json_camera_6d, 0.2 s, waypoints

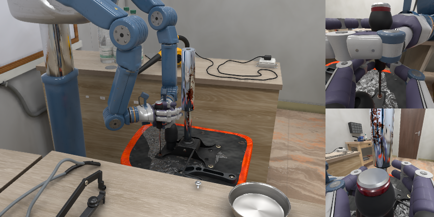R 48 -1 1250, 96 -15 24, 28 40 -87, 50, tips 0 -34 145, 12 33 147, -12 33 147. L -11 56 1265, -18 52 -83, -98 -2 20, 17, tips 0 19 145, 12 -17 146, -12 -15 147. Camera 1364, -2 -91 -42
{"right": {"position": [0.048, -0.001, 1.250], "rotation": [-0.030, -0.903, -0.428, 0.281, 0.403, -0.871], "gripper": 0.050, "thumb": [0.000, -0.034, 0.145], "index": [0.012, 0.033, 0.147], "middle": [-0.012, 0.033, 0.147]}, "left": {"position": [-0.011, 0.056, 1.265], "rotation": [-0.087, -0.851, -0.518, -0.980, -0.019, 0.197], "gripper": 0.017, "thumb": [0.000, 0.019, 0.145], "index": [0.012, -0.017, 0.146], "middle": [-0.012, -0.015, 0.147]}}

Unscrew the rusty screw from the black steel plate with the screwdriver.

{"right": {"position": [0.048, -0.001, 1.250], "rotation": [-0.030, -0.903, -0.428, 0.281, 0.403, -0.871], "gripper": 0.047, "thumb": [0.000, -0.030, 0.146], "index": [0.012, 0.032, 0.148], "middle": [-0.012, 0.032, 0.148]}, "left": {"position": [-0.010, 0.057, 1.265], "rotation": [-0.088, -0.851, -0.517, -0.981, -0.015, 0.193], "gripper": 0.002, "thumb": [0.000, -0.003, 0.136], "index": [0.012, 0.006, 0.135], "middle": [-0.012, 0.005, 0.137]}}
